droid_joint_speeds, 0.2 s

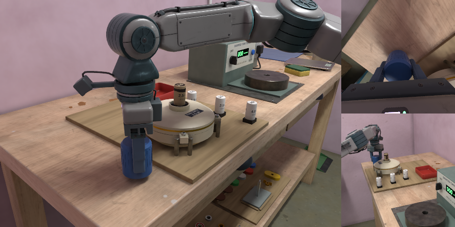R joints -1 71 73 59 -64 86 -159, 641 318 45, -1 0 -100, 59 -81 0, 57. Torso joints 496. Camera 393 718 334, 38 -84 -39, -91 -42 2

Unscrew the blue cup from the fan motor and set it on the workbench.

[0.01, 0.11, 0.00, 0.04, -0.09, -0.07, 0.04, 0.57, 0.001]
